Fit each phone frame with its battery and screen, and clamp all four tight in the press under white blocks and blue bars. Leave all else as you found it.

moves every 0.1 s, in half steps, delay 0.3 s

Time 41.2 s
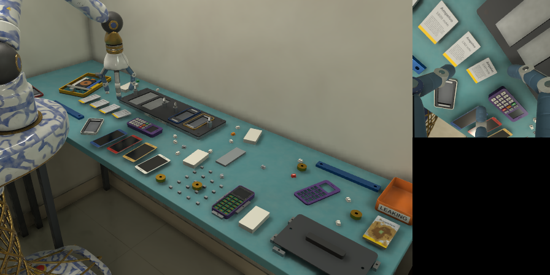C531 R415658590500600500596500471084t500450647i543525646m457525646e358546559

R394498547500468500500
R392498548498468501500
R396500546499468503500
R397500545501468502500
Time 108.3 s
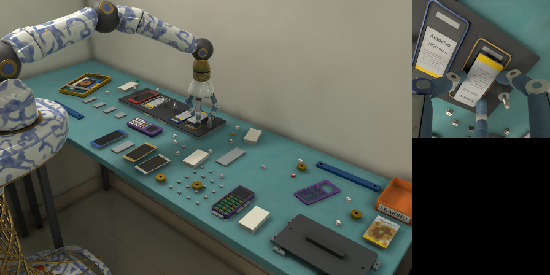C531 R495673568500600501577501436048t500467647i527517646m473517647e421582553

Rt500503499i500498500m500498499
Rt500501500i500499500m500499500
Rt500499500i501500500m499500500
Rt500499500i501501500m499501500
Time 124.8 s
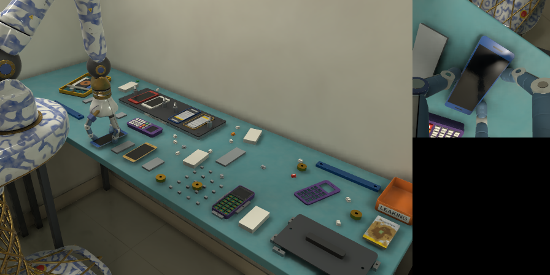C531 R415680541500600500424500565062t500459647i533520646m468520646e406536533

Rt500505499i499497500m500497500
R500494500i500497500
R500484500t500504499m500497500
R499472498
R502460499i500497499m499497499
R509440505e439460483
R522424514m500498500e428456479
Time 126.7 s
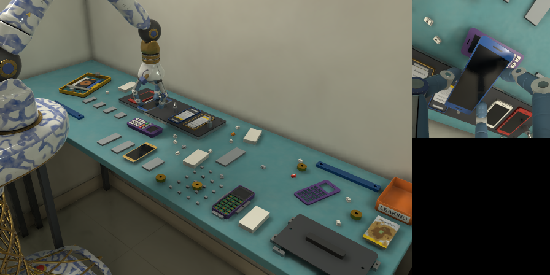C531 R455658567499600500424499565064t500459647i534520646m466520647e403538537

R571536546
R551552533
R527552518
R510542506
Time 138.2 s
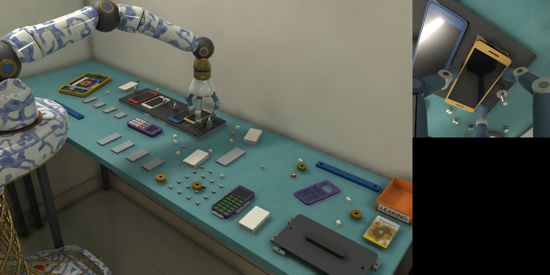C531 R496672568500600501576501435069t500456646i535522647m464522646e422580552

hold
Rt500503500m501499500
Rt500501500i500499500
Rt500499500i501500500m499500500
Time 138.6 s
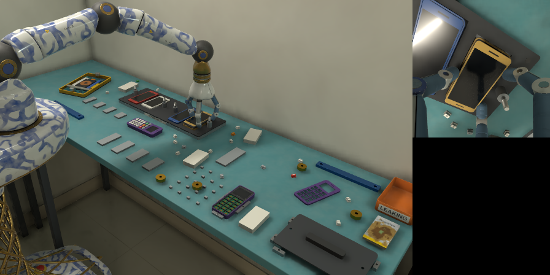C531 R496674568500600501577501436069t500456646i535522647m464522646e421582553

Rt500499500i501501500m499501500
Rt500498500i502501500m498501500
Rt500498500i503502500m497501500
Rt500498500i504502500m496502500
Rt500499500i503501500m497501500
Ri502500500
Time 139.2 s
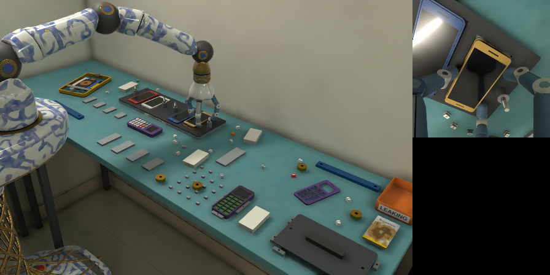C531 R496674568500600501577500436072t500454647i536523647m464523647e421582553

Rm499500500
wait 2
R500484500
R500466500
R500452500
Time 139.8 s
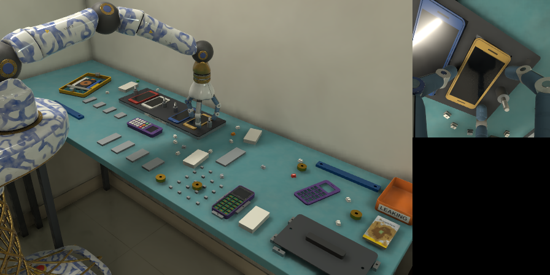C531 R496674568500600501577500436078t500453647i540524647m460524647e421582553

R496446495
R476446474
R458452449
R444468434498500501500
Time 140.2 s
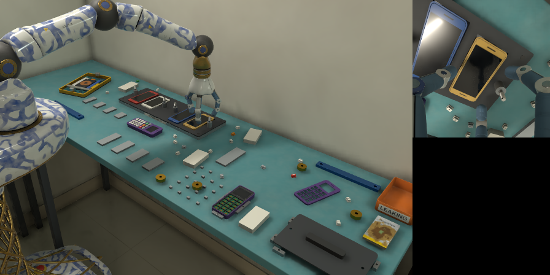C531 R496667568500600501577500436078t500453647i540524647m460524647e420577553

R437484428e454438502
R436494427e460448499
R436498427e466452494
R446500435
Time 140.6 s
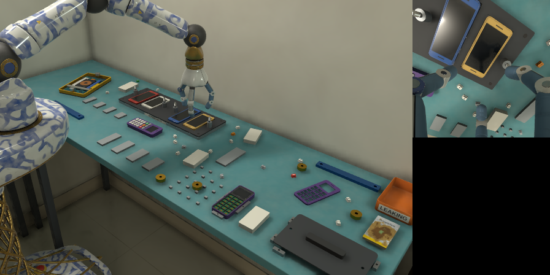C531 R488659559501600501576500435078t500453647i540524647m460524647e413565553

R459500451
R476500474
R491500491
hold
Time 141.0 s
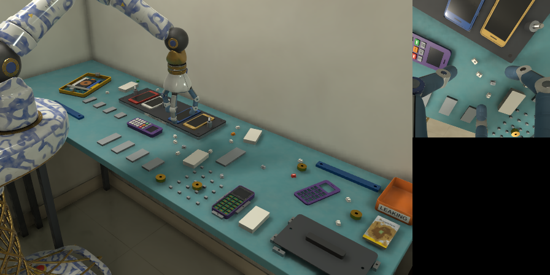C531 R476658544501600501576500435078t500453647i540524647m460524647e406554552

hold
hold
B506494500
B515485500
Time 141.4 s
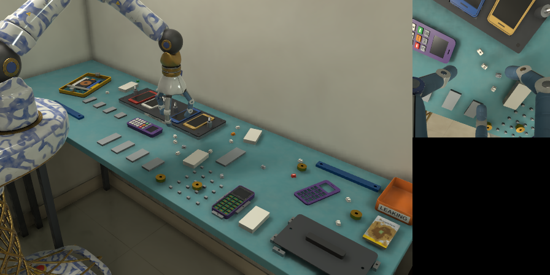C531 R473658540500600501576500435078t500453647i540524647m460524647e405552551

B524476500
B531470499
B534467499
B533467499
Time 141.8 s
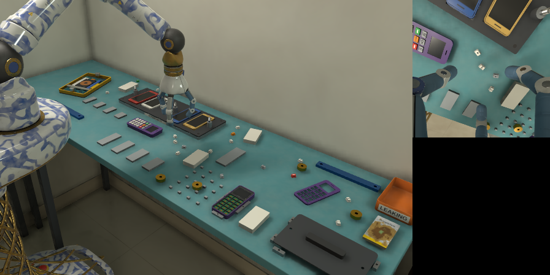C531 R478658541500600500576500435078t500453647i540524647m460524647e412552552

B528472500
B520480500
B509491500
hold
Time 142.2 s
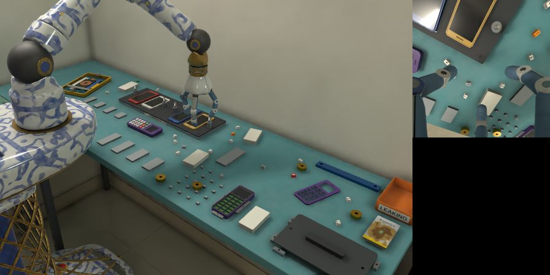C531 R498658543500600500576500435078t500453647i540524647m460524647e432552554

hold
hold
hold
R521500503500480500500t500504500i497498500m503498500
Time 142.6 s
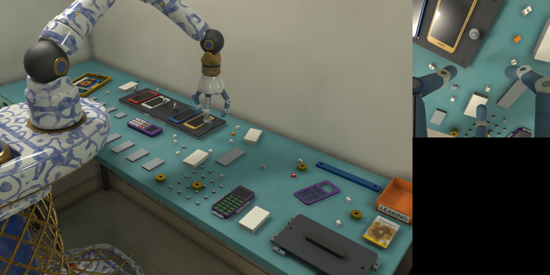C531 R503658544500600500576500435078t500453647i540524647m460524647e435552554

R545500510500460500500t500503500
R564500514500444500500t500502500i499499500m501499500
R574500515500434500500t500502500i497498500m502498500
R578500516500430500500t500503500m503498500
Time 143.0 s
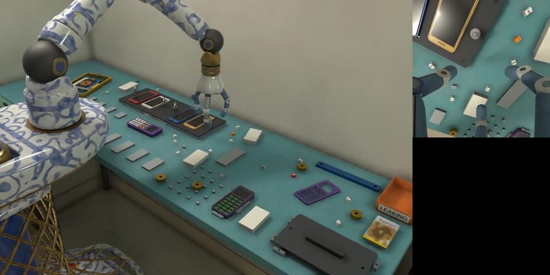C531 R504658544500600500580500439076t500454647i540523647m460524647e436553554

R579502517502428499500t500502500m502498500
R577510516502428499500t500500499i501500500m499500500e556550473
R574522515502428499500t500499500m499501500e556562473
R564542514502428499500m499501500
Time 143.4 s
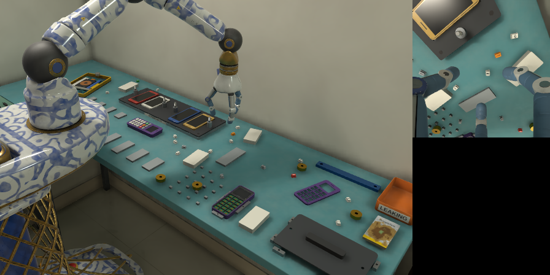C531 R521658548499600500599501488068t500457647i536521647m464521647e450561548

R552554511502432499500
R534554506501444497500
R516546506501458497500
R505528502502478499500
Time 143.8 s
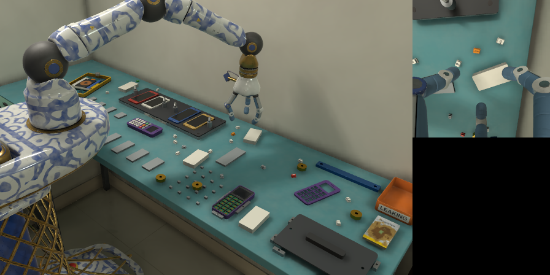C531 R536665551498600500592502540070t500457647i537521647m463521647e462576541

hold
hold
R500498500499500498500
hold
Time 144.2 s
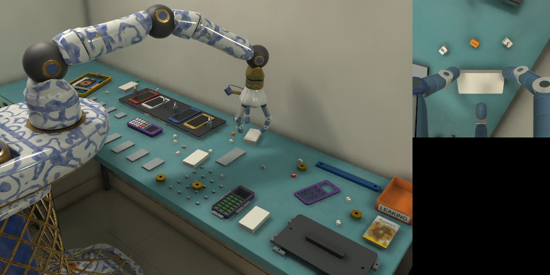C531 R539673552499600500578501562070t500457647i537521647m463521647e465581539

hold
R500512500
R500526500
R499528498
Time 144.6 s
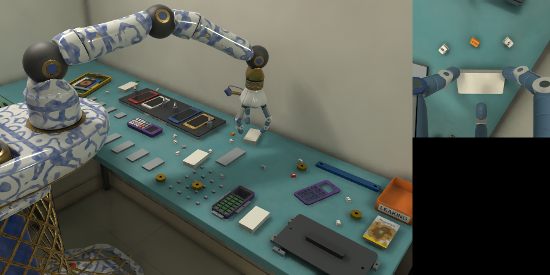C531 R539673552500600500578500562070t500457647i537521647m463521647e465581540

R501522497
R499516498
R500512500
hold
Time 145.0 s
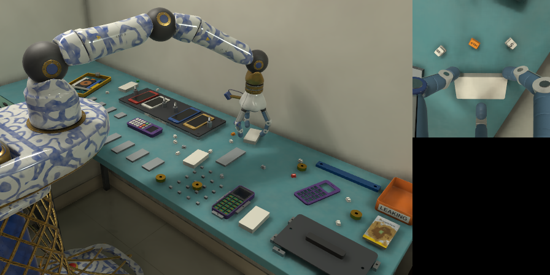C531 R539677552500600500578501562070t500457647i537521647m463521647e465584540

hold
Rt500503500i497499500m502499500
Rt500505500i495498500m504497500
Rt500505500
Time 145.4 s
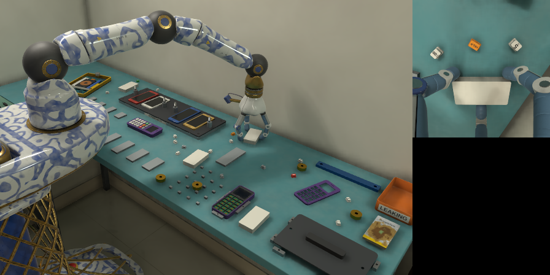C531 R539679551500600500579501562070t500457647i537521647m463521647e466585540

Rt500505500i496497500m504497500
Rt500505500i496497500m501500500
Rt500505500i495497500
Rt500502499i497499499m504498499
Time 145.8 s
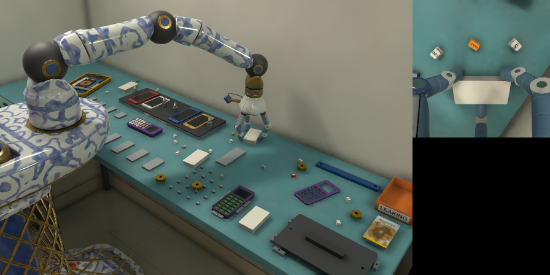C531 R539679551500600500578500562061t500462647i533519647m466519647e466585540

Rt500504499i494498498m509494498
Rt500505498i493497497m512493497
Ri493498498
Rt500506498i492498498m511493497
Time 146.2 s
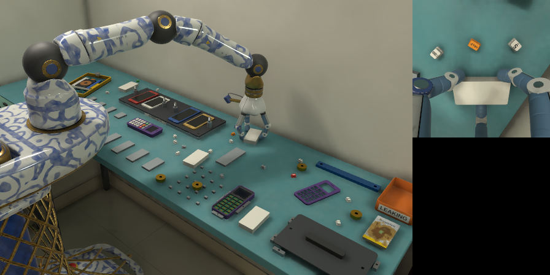C531 R539679551500600500578500562057t500465647i530517647m466520647e466585540

Ri493499499m510493498
Rt500505499
Ri493500499
hold
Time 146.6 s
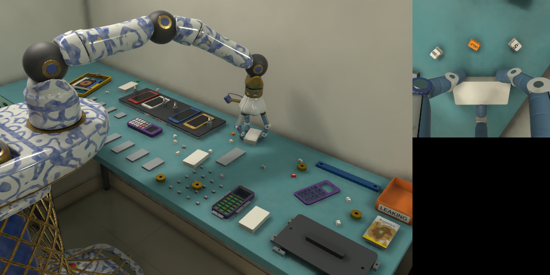C531 R539679551500600500578500562054t500467646i529515646m466519647e466585540

Rt500504499i494501499m509494497
R500492500i495502499
R500484500i495498499m509495498
R500472500
R498458501500502500500
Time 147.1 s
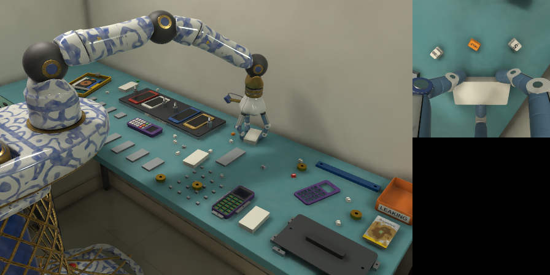C531 R539679552500600500579500562054t500467646i528516646m466519647e466584540

R486436507500506500500
R469420515500510500500
R442426528500512500500e443424538
R422446540498512501500
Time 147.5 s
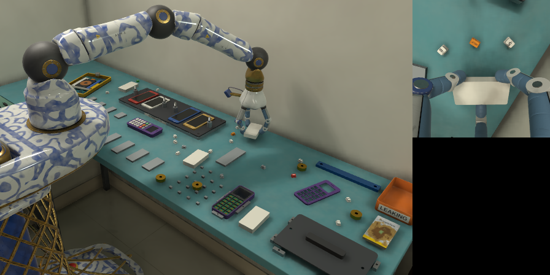C531 R539672552500600500579500561054t500467646i529515646m466519647e465581540

R406472550498512501500
R400490550498512501500
R400498550498514501500
R403498551498514501500i495500499
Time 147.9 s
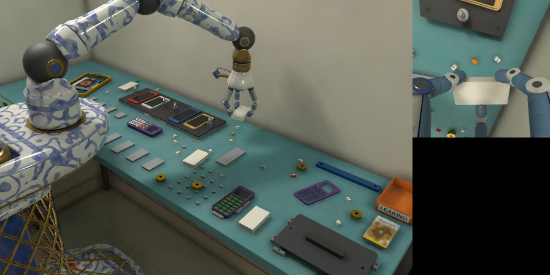C531 R523658560500600500585500553054t500467646i528515646m466519647e450562549

R401498552500514500500
R402500549500512500500e425474529
R400504550499512503500
R404512550499512503500
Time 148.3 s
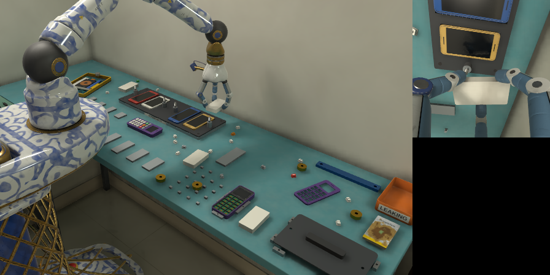C531 R502658570501600500590499544054t500467646i528515646m466519647e434553555

R418530542498512501500
R435548531498510501500
R464550517500506500500
R488542508i495501499m508494498
